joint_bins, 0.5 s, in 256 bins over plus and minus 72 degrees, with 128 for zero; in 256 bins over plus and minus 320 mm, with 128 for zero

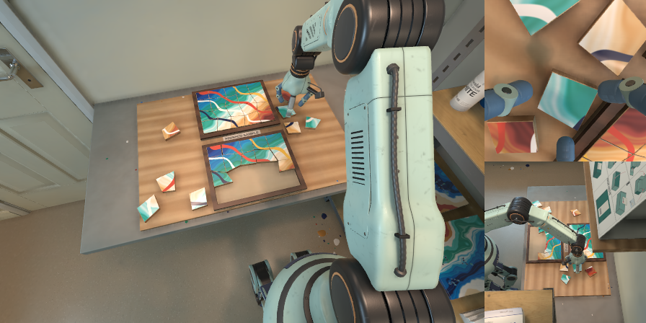R joints 11 43 79 2 50 -104, 564 -114 56, -1 1 -100, -3 100 1, 64, tips 0 -40 142, 35 20 142, -35 20 142. Torso joints 273. Base. Camera 37 194 685, 47 -11 -87, -23 -97 0

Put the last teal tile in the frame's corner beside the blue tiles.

129 132 123 128 130 127 115 128 128 128 128 128 128 128 128 128 128 128 128 128
